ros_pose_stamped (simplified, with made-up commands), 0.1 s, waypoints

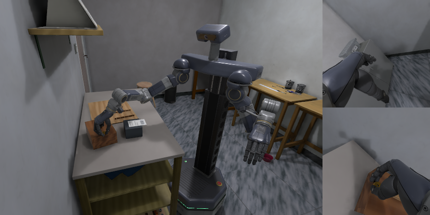R 687 -251 99, 0 0 -100, 96 -29 0, 8, tips 14 33 123, 27 52 124, 10 60 123, -10 41 62, -21 40 56. L 341 420 172, 20 3 -98, -96 -17 -20, 96, tips 15 12 123, 21 -106 124, 4 -106 125, -13 -107 122, -28 -104 102. Base. Camera 1046 569 680, -64 -64 -44, -72 70 3
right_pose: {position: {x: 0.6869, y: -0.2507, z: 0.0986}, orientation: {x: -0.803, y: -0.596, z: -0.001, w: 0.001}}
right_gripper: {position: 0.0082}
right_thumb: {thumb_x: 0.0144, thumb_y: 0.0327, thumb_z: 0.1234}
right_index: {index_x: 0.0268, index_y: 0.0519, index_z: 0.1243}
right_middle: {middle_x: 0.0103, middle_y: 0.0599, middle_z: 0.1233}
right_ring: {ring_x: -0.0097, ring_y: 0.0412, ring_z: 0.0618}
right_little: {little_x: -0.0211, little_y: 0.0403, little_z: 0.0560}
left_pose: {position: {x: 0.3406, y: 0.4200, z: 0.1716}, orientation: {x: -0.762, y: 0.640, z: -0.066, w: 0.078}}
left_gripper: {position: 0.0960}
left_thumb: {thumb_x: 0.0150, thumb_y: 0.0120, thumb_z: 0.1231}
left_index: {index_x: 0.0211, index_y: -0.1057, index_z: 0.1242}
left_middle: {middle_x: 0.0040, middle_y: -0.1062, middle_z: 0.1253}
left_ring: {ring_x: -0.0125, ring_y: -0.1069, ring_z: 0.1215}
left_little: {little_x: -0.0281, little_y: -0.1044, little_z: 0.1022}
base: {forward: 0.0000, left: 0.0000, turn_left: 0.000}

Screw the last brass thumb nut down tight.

right_pose: {position: {x: 0.6882, y: -0.2526, z: 0.0988}, orientation: {x: -0.803, y: -0.596, z: -0.001, w: 0.001}}
right_gripper: {position: 0.0000}
right_thumb: {thumb_x: 0.0194, thumb_y: 0.0474, thumb_z: 0.1191}
right_index: {index_x: 0.0235, index_y: 0.0486, index_z: 0.1239}
right_middle: {middle_x: 0.0088, middle_y: 0.0522, middle_z: 0.1210}
right_ring: {ring_x: -0.0098, ring_y: 0.0411, ring_z: 0.0615}
right_little: {little_x: -0.0214, little_y: 0.0404, little_z: 0.0551}
left_pose: {position: {x: 0.3411, y: 0.4194, z: 0.1717}, orientation: {x: -0.761, y: 0.640, z: -0.066, w: 0.078}}
base: {forward: 0.0005, left: 0.0003, turn_left: -0.001}
